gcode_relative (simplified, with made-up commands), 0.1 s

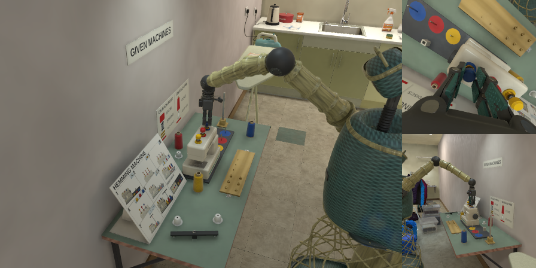R 808 -369 1017, 1 0 -100, -18 98 0, 25. Base. Camera 514 1190 1933, 17 -83 -54, -98 -22 2

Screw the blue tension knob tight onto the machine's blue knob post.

G91 G1 X0.0 Y0.0 Z0.0 A0.1 B0.0 C-10.3 S0.0
